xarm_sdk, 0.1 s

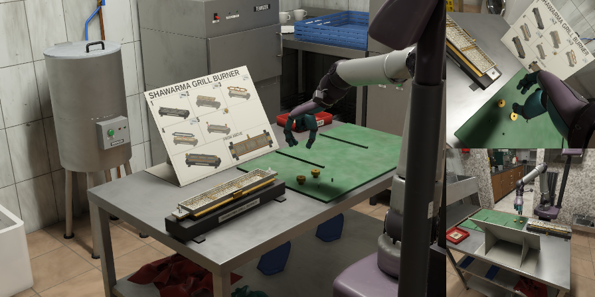R 516 -97 134, 0 1 -100, 93 36 0, 31, tips 15 26 124, 24 75 125, 6 70 125, -10 40 66, -21 39 59. Base. Camera -673 1021 751, 76 -54 -36, -59 -80 -5
arm.set_servo_cartesian([516.1, -97.2, 133.9, 179.8, -0.3, 111.1])
arm.set_gripper_position(277)
arm.move_thumb(15.3, 26.1, 123.8)
arm.move_index(23.7, 75.0, 125.1)
arm.move_middle(6.3, 69.8, 124.6)
arm.move_ring(-10.1, 40.2, 66.0)
arm.move_little(-21.0, 38.8, 59.3)
base.move(0.0, 0.0, 0.0)

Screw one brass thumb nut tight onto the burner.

arm.set_servo_cartesian([515.2, -148.6, 97.4, 179.8, 0.2, 113.9])
arm.set_gripper_position(313)
arm.move_thumb(15.3, 21.4, 124.4)
arm.move_index(23.7, 72.8, 125.5)
arm.move_middle(6.3, 72.3, 125.4)
arm.move_ring(-10.1, 40.2, 65.5)
arm.move_little(-21.8, 38.8, 59.7)
base.move(0.0, -0.1, 0.0)
